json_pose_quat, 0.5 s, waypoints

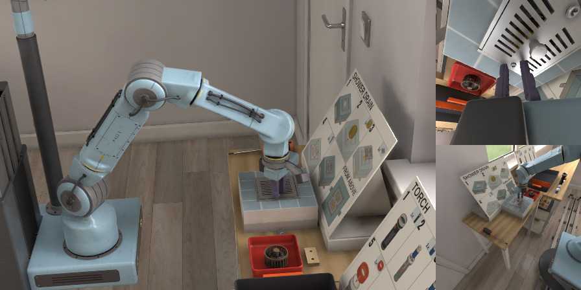R 571 -98 89, 0 0 -100, 64 77 0, 18. Base. Camera 404 -1583 1078, 1 87 -49, 100 -5 -5
{"arm": {"position": [0.571, -0.098, 0.089], "rotation": [0.000, 0.341, 0.940, 0.001], "gripper": 0.018}, "base": [0.000, 0.000, 0.000]}

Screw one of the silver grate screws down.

{"arm": {"position": [0.572, -0.094, 0.088], "rotation": [0.001, 0.480, 0.877, 0.001], "gripper": 0.000}}
